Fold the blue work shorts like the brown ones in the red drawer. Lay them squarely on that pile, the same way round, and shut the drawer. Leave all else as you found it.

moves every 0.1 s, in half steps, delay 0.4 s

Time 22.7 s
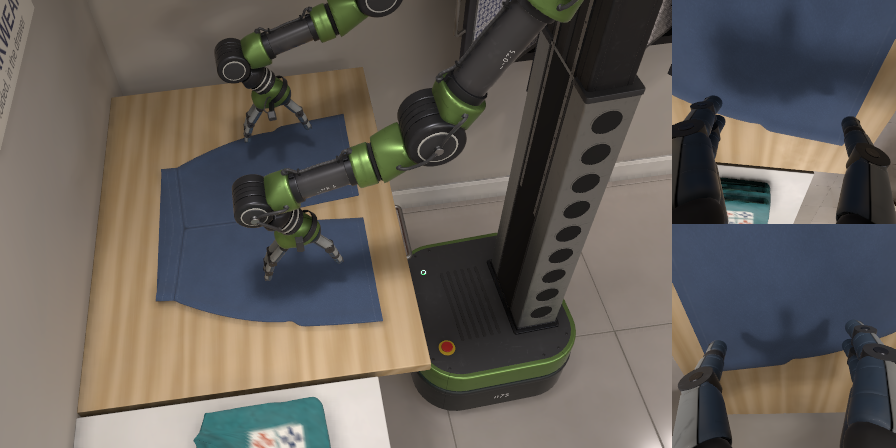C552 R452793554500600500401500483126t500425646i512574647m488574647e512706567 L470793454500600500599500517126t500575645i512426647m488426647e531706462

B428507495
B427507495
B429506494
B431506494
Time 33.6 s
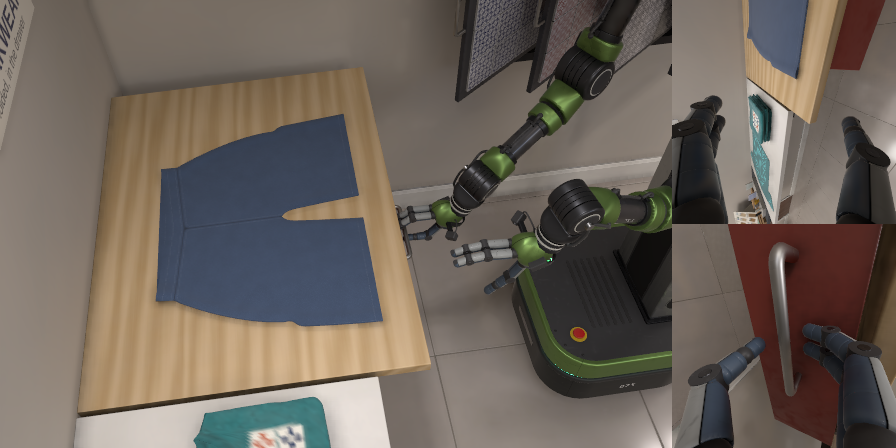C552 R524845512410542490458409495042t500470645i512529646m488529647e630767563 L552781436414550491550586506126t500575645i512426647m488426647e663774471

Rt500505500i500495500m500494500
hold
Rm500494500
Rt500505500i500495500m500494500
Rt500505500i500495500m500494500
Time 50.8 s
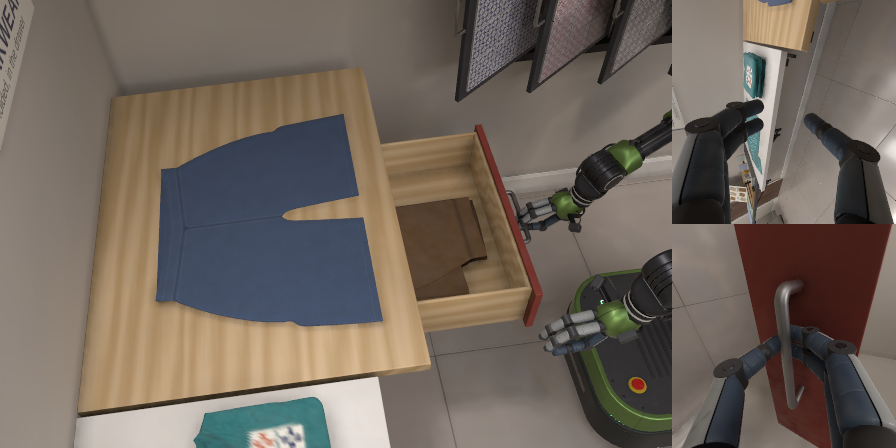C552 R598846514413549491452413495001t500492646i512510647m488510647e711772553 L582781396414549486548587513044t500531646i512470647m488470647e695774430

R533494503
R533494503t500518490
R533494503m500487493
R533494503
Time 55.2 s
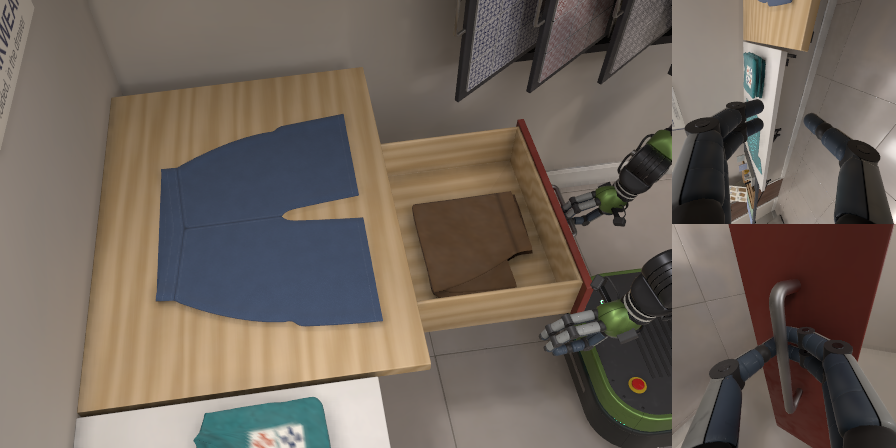C552 R625846517413549491452413495000t500490644i512506645m488506644e724765571 L582781396414549486548587513044t500531646i512470647m488470647e694774430

hold
hold
Rm500501500
hold
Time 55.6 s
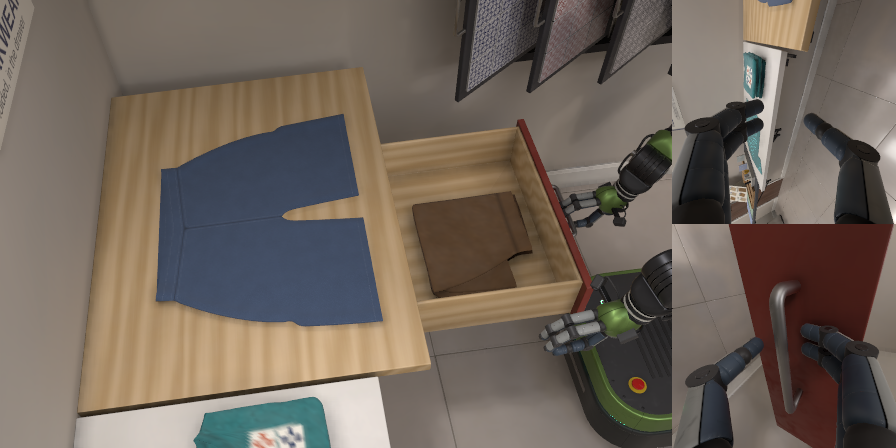C552 R625846517413549491452413495043t500468645i512528647m488528646e724765571 L582781396414549486548587513044t500531646i512470647m488470647e694774430

hold
R502498499501498497500
R504498500500498496500 L502498499501498502500
R507496500500496493500 L502498499503494501500
R510496501500496493500 L502498499504490502500
R514494501500496493500 L501498497506488501500
R520492502502498492500 L501500497507484503500
R524490501502498492500 L500500496508482502500
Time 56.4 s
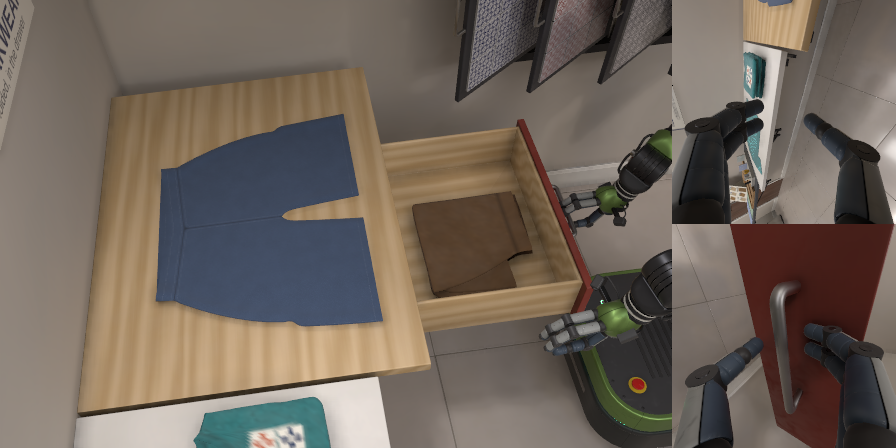C552 R625846517414550490451413494045t500468645i512530646m488530646e724765570 L582780396414549486548587513044t500531646i512470647m488470647e695774430

R526486500502498492500 L500500496511478503500
R527486502500496493500 L499498494512476504500
R527482502500496493500 L499498494514472503500
R524480501500496493500 L498500492514472503500
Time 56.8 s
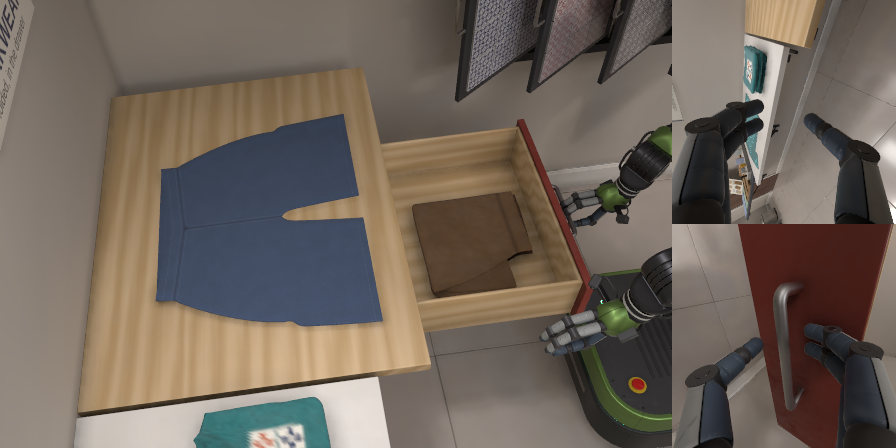C552 R627845517416553489447415493045t500468645i512530646m488530646e726764571 L582780396415549481546587519044t500531646i512470647m488470647e695774430

R520476497500498493500 L498500492514472503500
R514470496501498494500 L498500489514472503500
R510464494503498493500 L497500488514470503500
R507458493502496492500 L497500488514470503500
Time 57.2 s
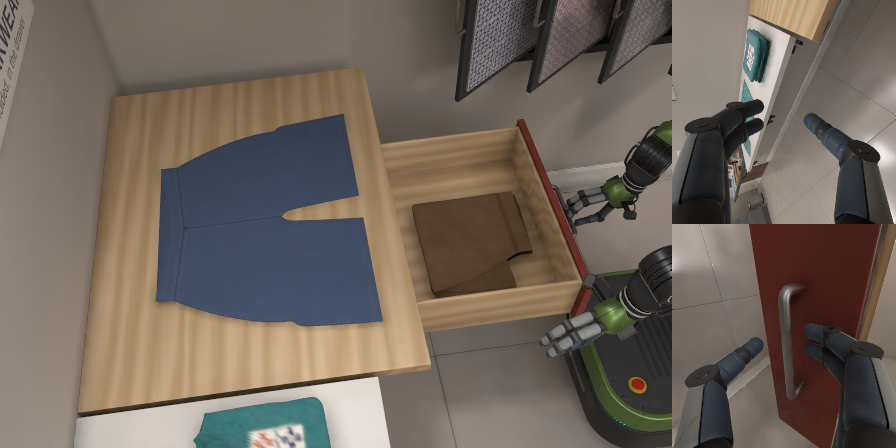C552 R632843517419557488443418491045t500468645i512530646m488530646e727762574 L582781395417549473541586531044t500531646i512470647m488470647e695774431

R506452494502496492500 L495500489515472505500
R506448494500496493500 L497498488515472505500
R505444492500498493500 L496498486515472505500
R503444493500498493500 L496498486514472503500
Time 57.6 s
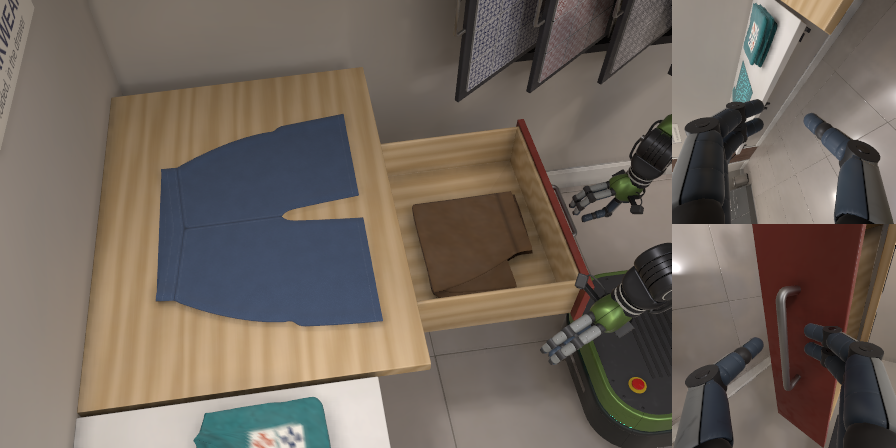C552 R634838516422561487440420490045t500468645i512530646m488530646e728761576 L581781393421550464533584544044t500531646i512470647m488470647e694774430

R503446493500498493500 L496500486515472502500
R502448496502496496500 L497500488515472502500
R501450497502494499500 L496500486515472502500
R497452499504488502500 L496498486515472502500
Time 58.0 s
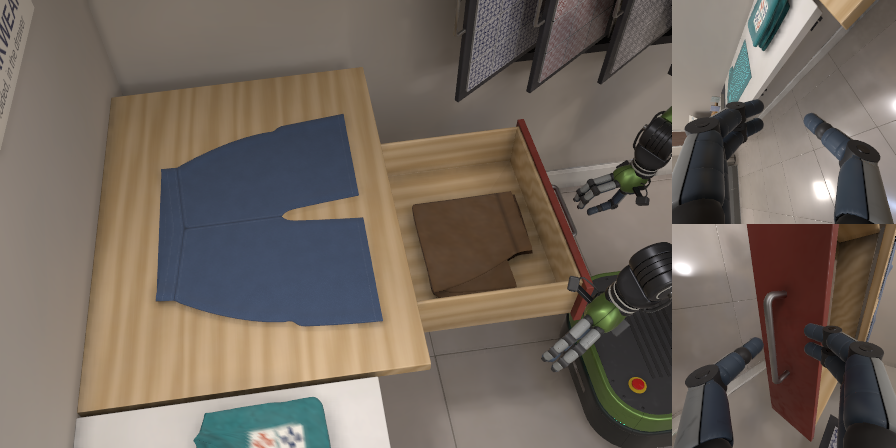C552 R635830515425564486437423488045t500468645i512530646m488530646e729760576 L581781390427552455523580555044t500531646i512470647m488470647e692774430

R492454498503482505500 L496498486515472502500
R485454498504472507500 L497498488517472504500
R480456498505466509500 L497500488517472504500
R473456498506460510500 L496500486517472504500
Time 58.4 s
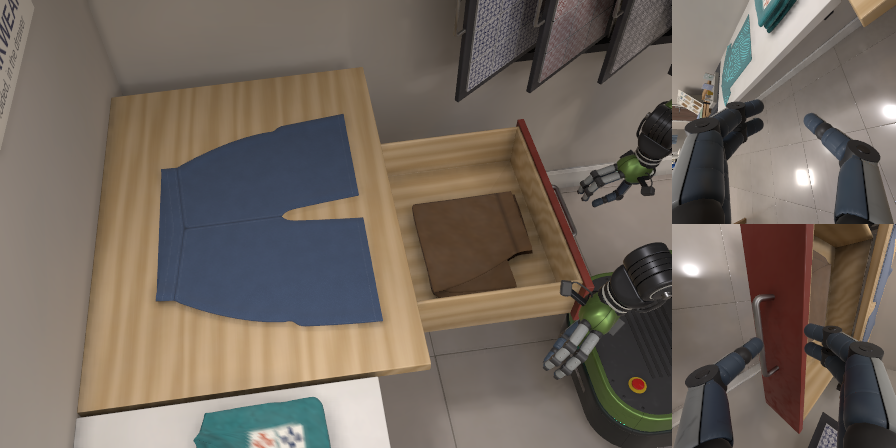C552 R635821514427567485435426486045t500468645i512530646m488530646e730760576 L580781388434555448512575565044t500531646i512470647m488470647e689773429

R470456497509458511500 L496500486515472502500
R467458497509456511500 L496498486515472502500
R465458496511456510500 L496498486515472502500
R462462495512456512500 L496498486515472502500
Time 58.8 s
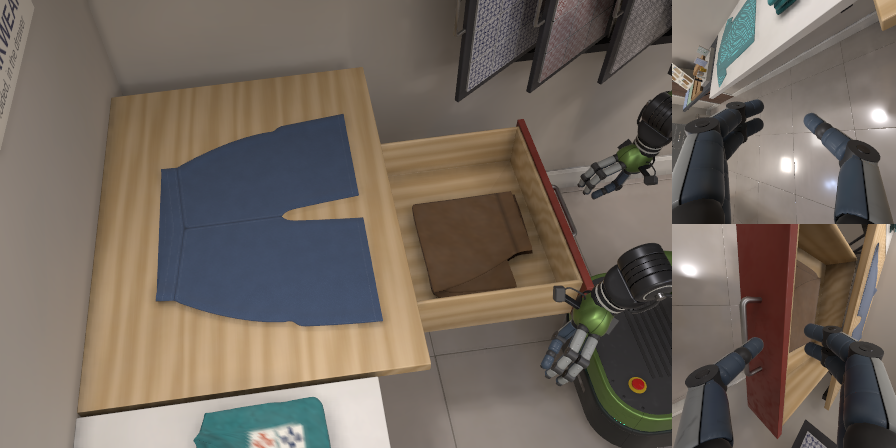C552 R633814514428565476440424476045t500468645i512530646m488530646e733760573 L579781385442559444499569573044t500531646i512470647m488470647e686773428

R462462495512456512500 L496498486517472504500
R463466497513458510500 L496498486518472503500
R464466499513458510500 L496500486518472503500
R463468497513458510500 L496498486517472501500
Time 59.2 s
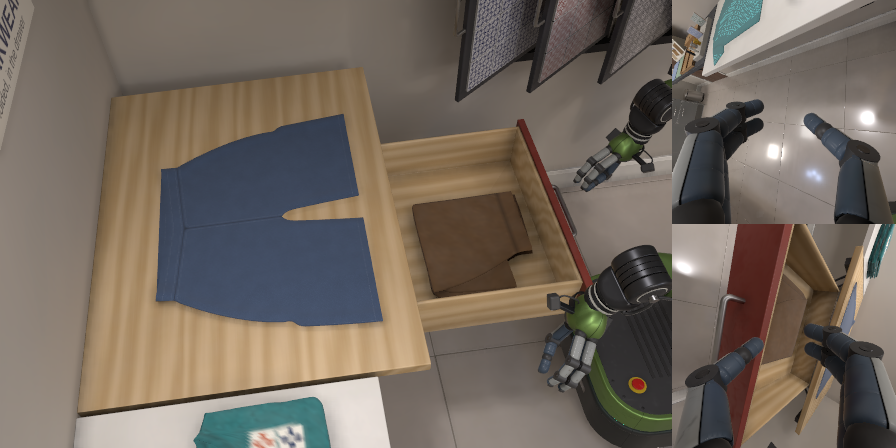C552 R628807513432562462452423458045t500468645i512530646m488530646e735761565 L578782383451563440486562577044t500531646i512470647m488470647e682772427

R463470497513458510500 L496498486517472501500
R461470498515458509500 L496498486517472501500
R458470497516458511500 L496498486518472503500
R457470498518458510500 L496498486518474503500
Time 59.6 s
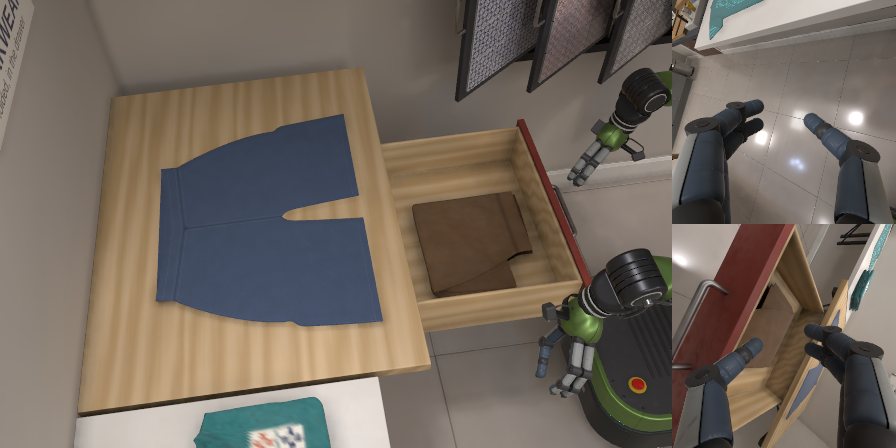C552 R622802512438562451467423445045t500468645i512530646m488530646e731765557 L578782381458568440474555580044t500531646i512470647m488470647e679771425

R457472498518458510500 L498498485518474503500
R454472498518458510500 L498498485517474501500
R454472498520460509500 L496498486517472501500
R453474496520460509500 L496498486517472501500
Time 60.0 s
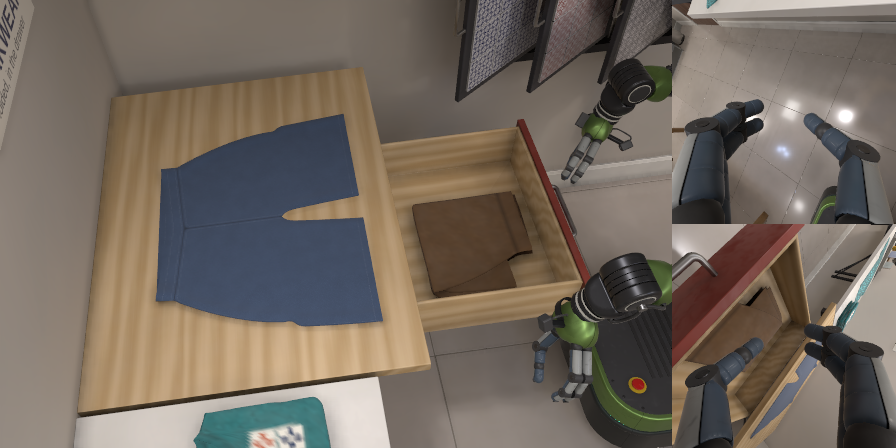C552 R615796511449563441489428432045t500468645i512530646m488530646e723769551 L577782378469574441459545579044t500531646i512470647m488470647e675769423

R454476498520460509500 L495498484518472503500
R451478497521460508500 L498500485518474503500
R451478497521460508500 L498498485518474503500
R452480494521462508500 L496498486520474502500
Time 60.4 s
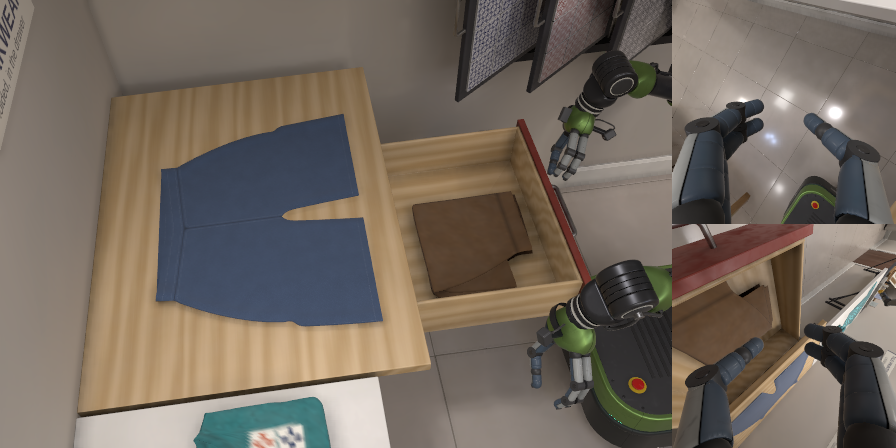C552 R607792510460567437511435425045t500468645i512530646m488530646e711772547 L576782376477580445446537576044t500531646i512470647m488470647e671768421

R452482494521462508500 L495498484520474502500
R454484493524462509500 L495498484520474502500
R454486493524462509500 L497498483519474500500
R453488492526462508500 L498498485519474500500
